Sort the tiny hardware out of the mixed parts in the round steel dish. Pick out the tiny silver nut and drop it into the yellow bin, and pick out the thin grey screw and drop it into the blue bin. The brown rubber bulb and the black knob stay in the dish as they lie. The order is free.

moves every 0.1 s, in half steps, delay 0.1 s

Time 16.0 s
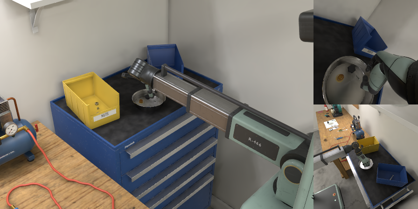C534 R497732618514599504544490589005t518532607i518561608m506543574r490540566e499686572

R496516502
R494528502501500502500
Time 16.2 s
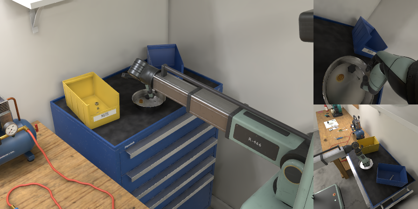C534 R497733618514599504544490589005t518532607i518561608m506543574r490540566e499687572

R495532504
R497534503
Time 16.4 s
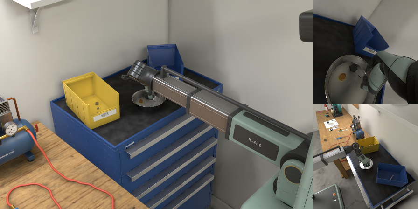C534 R496736618514599505544490589005t518532607i518561608m506543574r490540566e498689572

R499532503
R500526500
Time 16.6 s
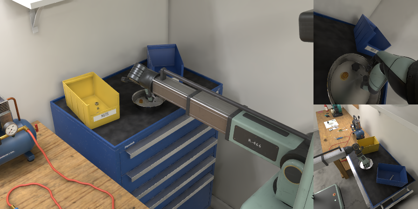C534 R496739618514599505544490589005t518532607i518561608m506543574r490540566e498691572

R500520500
R500514500
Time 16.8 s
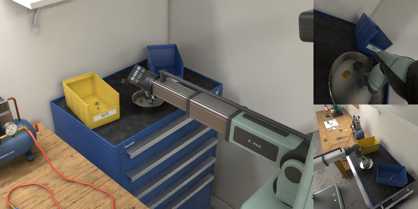C534 R496741618514599505544490589005t518532607i518561608m506543574r490540566e498693572

R501512502
hold
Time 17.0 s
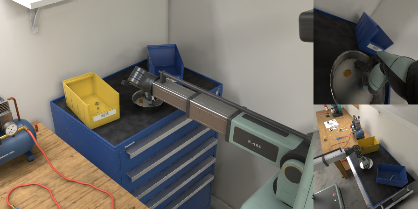C534 R496742618514599505544490589005t518532606i518561608m506543574r490540566e498694572

hold
hold
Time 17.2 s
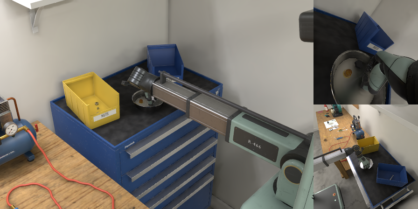C534 R496742618513599505544490589005t517533606i518561608m506543574r490540566e498694572

Rt500503500i500496500
Rt500505500i500495500
Ri500495500
R500500500i501495500
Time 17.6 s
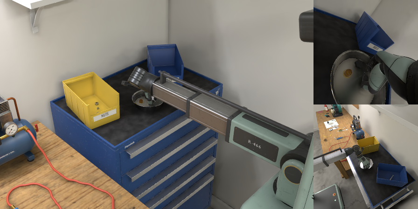C534 R496742618513599505544490589000t517536606i518558608m506543574r490540566e498694572

R500500500i501495500
Ri501495500
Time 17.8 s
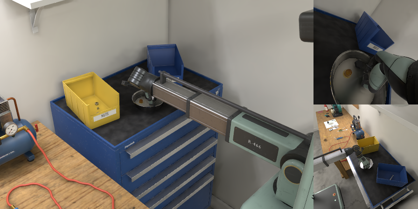C534 R496742618514599505544490589000t517538606i519555608m506543574r490540566e498694572

Rt500502501
Rt500503501
